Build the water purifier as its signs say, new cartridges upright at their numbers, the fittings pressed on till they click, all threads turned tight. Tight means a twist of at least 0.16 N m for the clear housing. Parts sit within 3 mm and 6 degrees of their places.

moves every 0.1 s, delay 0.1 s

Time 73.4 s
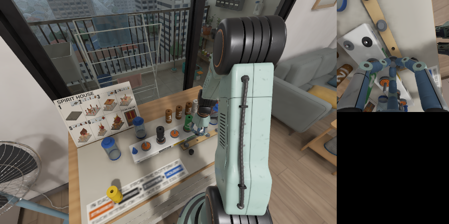C545 R540655366500600501453500412012t500486646i512508646m488507646e537523314

R458467497499511501500
R453469497500512501500
R451472497500513500500
R451475496499513500500
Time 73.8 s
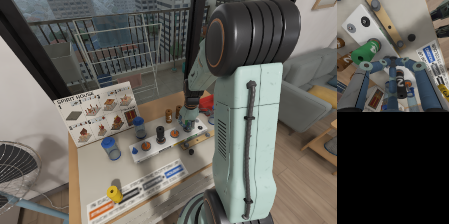C545 R520641364500600501438501422012t500486646i512508646m488507646e530517303

R451479496499513501500t500510495m513494493
R451484497500514501500
R454490497500513501500
R460496497499511501500
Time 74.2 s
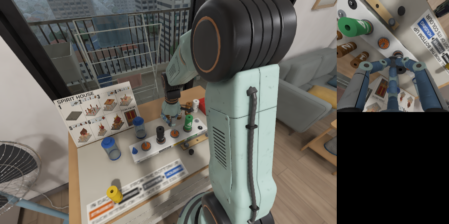C545 R499633362500600501423501436012t500486646i513508646m488507646e524516299

R470501498499508501500
R481505499500505501500
R490506499500503501500
R496505500
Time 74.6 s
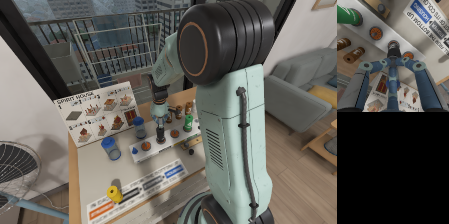C545 R489635361500600500418500443012t500486646i513508646m488507646e520518301

R499504500
hold
hold
Ri489491493
